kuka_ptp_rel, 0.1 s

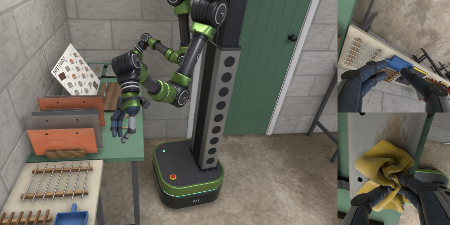R joints 53 -21 125 40 -81 120, 320 -400 831, 10 2 -99, -98 -15 -10, 0, tips 0 -5 144, 12 8 145, -12 8 146. L joints 34 25 111 -41 -100 -113, 505 595 1056, 31 23 -92, -40 91 10, 24, tips 0 21 146, 12 -20 146, -12 -20 146. Torso joints 622. Base. Camera 536 1246 1583, -24 -80 -56, -97 25 5

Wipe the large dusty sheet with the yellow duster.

R: PTP_REL {A1 2.91, A2 2.83, A3 -2.43, A4 0.87, A5 -2.17, A6 -1.82}
R: GRIP(0.5)
L: GRIP(24.0)
